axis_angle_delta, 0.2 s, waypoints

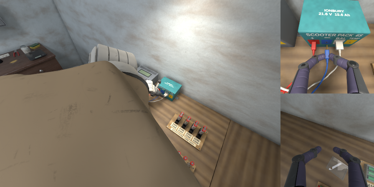R 424 -378 1018, 52 -37 -77, -58 -82 0, 31, tips 0 -24 146, 0 24 146. L 314 548 877, 54 28 -80, 57 -82 10, 6, tips 0 11 143, 0 -11 143. Base. Head 75 50. Camera 33 75 1524, 16 62 -77, 97 -26 0

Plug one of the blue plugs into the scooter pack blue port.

right position: 0.0 0.0 0.0; gripper: 3.1; thumb: 0.0 0.1 -0.1; index: 0.0 0.0 0.0
left position: 0.0 0.0 0.0; rotation: 0.86 -0.45 -0.22 0.3; gripper: 0.0; thumb: 0.0 -3.3 -2.3; index: 0.0 4.6 -3.9
base: 0.0 0.0 0.0
